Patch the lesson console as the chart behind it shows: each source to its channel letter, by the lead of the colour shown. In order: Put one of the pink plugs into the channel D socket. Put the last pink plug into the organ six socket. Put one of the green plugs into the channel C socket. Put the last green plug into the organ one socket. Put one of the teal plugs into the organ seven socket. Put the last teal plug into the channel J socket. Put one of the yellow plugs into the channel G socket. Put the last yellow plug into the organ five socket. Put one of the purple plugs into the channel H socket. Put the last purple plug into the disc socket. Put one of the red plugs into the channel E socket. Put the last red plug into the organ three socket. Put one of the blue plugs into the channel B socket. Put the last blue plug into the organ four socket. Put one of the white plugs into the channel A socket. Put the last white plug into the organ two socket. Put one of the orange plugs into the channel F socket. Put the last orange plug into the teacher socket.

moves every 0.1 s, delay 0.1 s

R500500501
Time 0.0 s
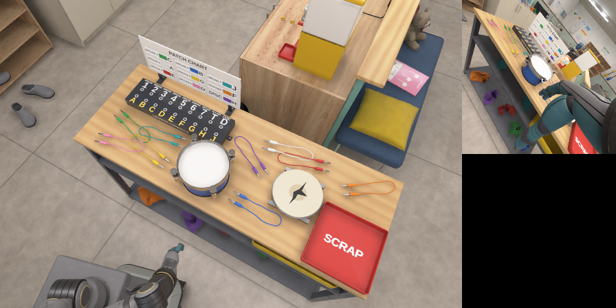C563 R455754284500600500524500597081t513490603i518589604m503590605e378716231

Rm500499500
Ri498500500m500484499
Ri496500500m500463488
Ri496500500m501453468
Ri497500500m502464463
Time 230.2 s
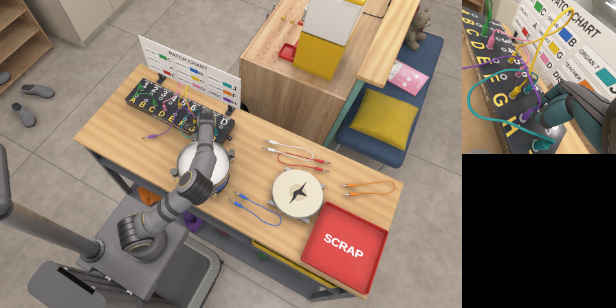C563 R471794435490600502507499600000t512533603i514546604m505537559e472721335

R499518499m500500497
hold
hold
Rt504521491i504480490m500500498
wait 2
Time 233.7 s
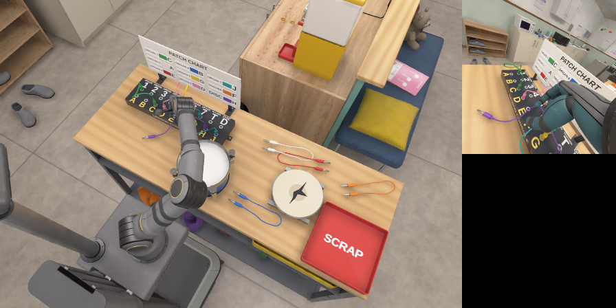C563 R436761430466594497491500600013t513521605i513558605m505537562e468713327

R464542508500496507500e503516522
R474555506499496507500e508524521
R483565504499496506500e511530521
R487569503499497506500
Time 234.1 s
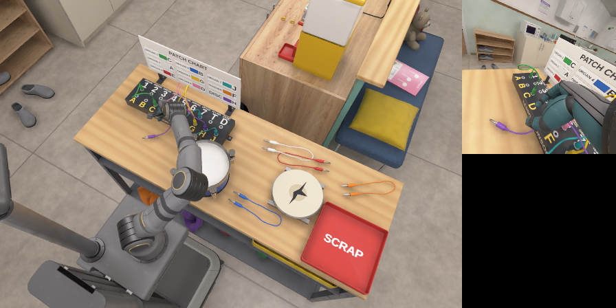C563 R424775433459591494486500599013t513521605i513558605m505537562e469717335

R490567502500497505500
R493560501500498504500
R495549500
R498537500500499501500
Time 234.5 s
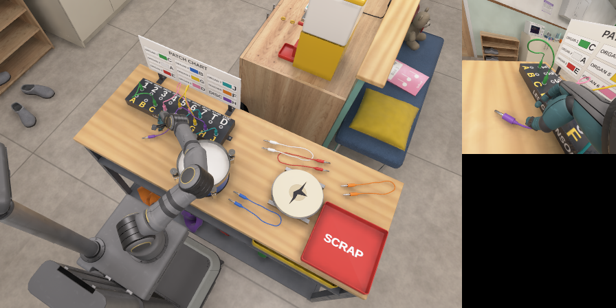C563 R420796434454589492483500599013t513521605i513558605m505537562e472728341

R499523500
hold
hold
hold
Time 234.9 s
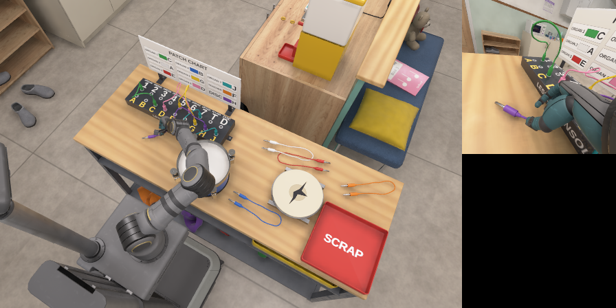C563 R420804434454588492482500598013t513521605i513558605m505537562e473733344

hold
R492502498500501498500
R484505496501502495500
R475508494501502493500
R473510493501503492500
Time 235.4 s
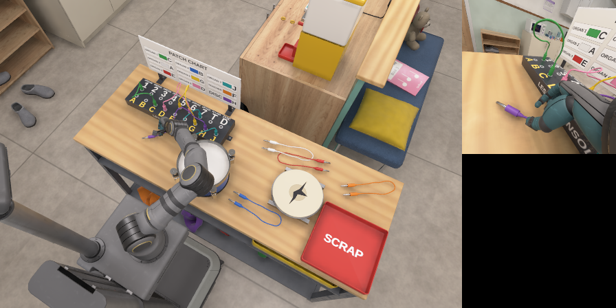C563 R418804433456589492483500599013t513521605i513558605m505537562e471731345

R478512495501502493500
R486513497
R494513498501501497500
R498512499
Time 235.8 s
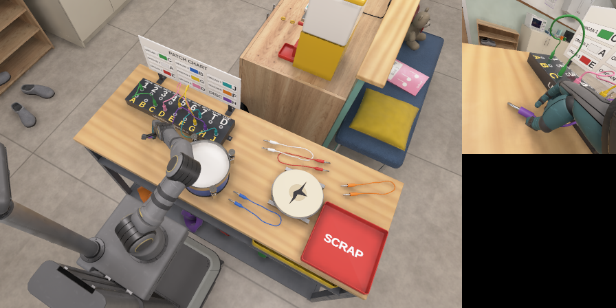C563 R410808432463593494485500599013t513521605i513558605m505537562e462722349

R500509499
hold
hold
hold
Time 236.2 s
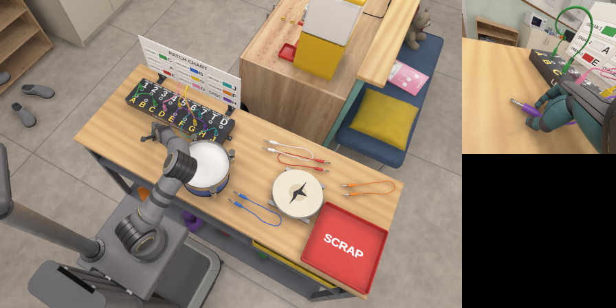C563 R410812431464593495486500599013t513521605i513558605m505537562e460722351

Rt500503500i500497500
Rt500505500i500495500
Rt500505500i500495500
Rt500505500i500494500
Rt500505500i501494500
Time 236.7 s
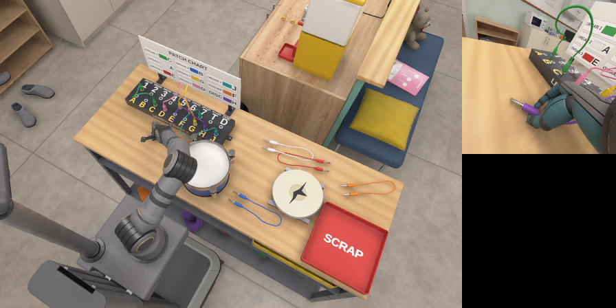C563 R410812431464593495486500599007t513525605i513554605m505537562e460722351

Rt500505500i501494500
Rt500505498i501494498
Rt501515494i502485494m500500498
Rt503524489i505477488m500500497
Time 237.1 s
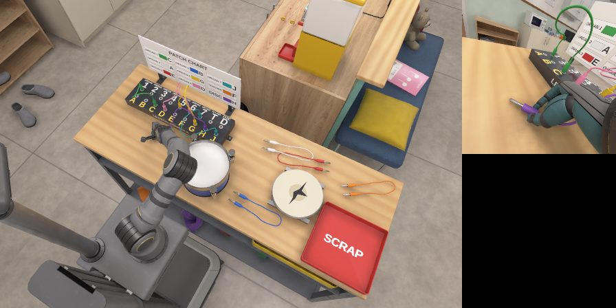C563 R410812431464593495486500599003t513528605i513550606m505537562e460722351

Rt503526488i505476487
Rt503526488i505475487m500500497
Ri505476488
Rm500500497
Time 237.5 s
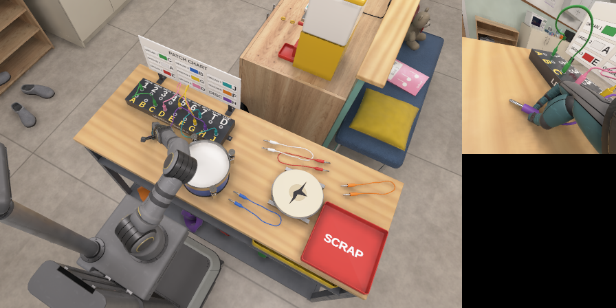C563 R410812431464593495486500599001t513529604i513549605m505537559e460722351

hold
hold
R500490500m500500498
R501479500500501499500
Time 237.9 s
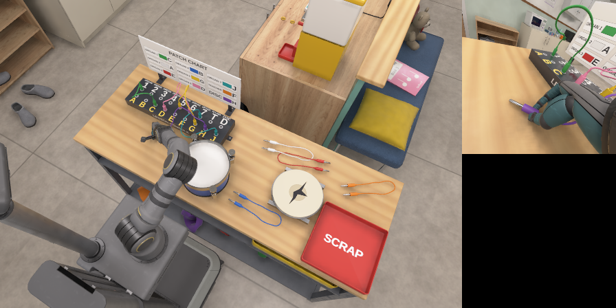C563 R410812431464593495486500599001t512529604i513549605m506537556e460722351

R503464500501503496500
R505453500501505492500t504526488m500500498
R507443500501508487500
R508436500501510484500e455450472
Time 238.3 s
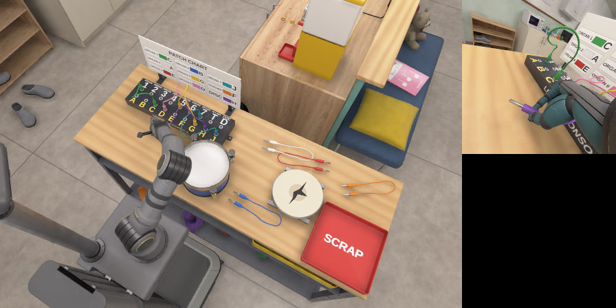C563 R411801432469595497489500599001t513529604i513549605m506537554e456715348

R510431500501512481500
R511429500500512479500
R511428501499513479500
R513430500499513479500
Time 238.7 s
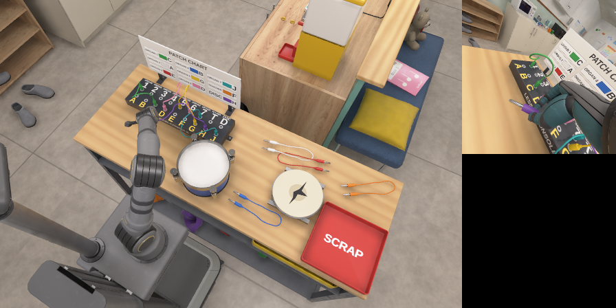C563 R415779432489599500502500600001t513529604i513549605m506537553e441700338

R519438497498514479500
R527449492497514478500
R538465486496513478500
R548478481495513479500
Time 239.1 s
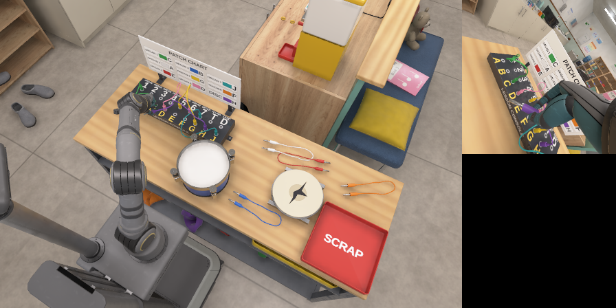C563 R422760430512599498517500598001t513529604i513549605m506537553e431694331

R556489480495513479500
R561496483494513479500
R563499493493513479500
R563501504492514480500
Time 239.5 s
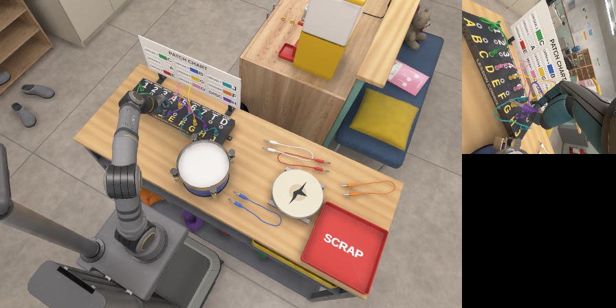C563 R440756424534593489531500595001t513529604i513549605m506537553e428693328

R563501517492514480500
R563502526491514480500e522529549
R562505531490513480500
R559510531489513481500
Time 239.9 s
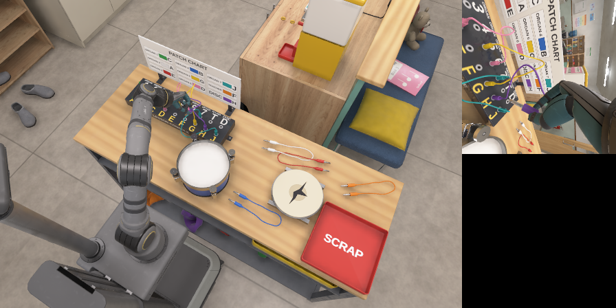C563 R461756429551582474546500589001t513529604i513549605m506537553e433698338

R554521527489513481500
R547532522489513482500
R538546516488512482500
R531556510488512483500
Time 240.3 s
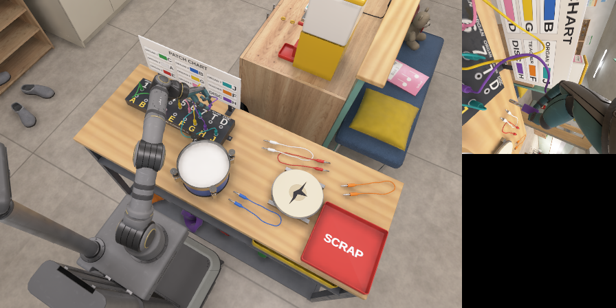C563 R478762437560567456559501581001t513529604i513549605m506537553e437713356

R523560506489510485500t503526488i505474487m500501499
R518557503491508488500
R511547502493505492500
R507536500496503495500
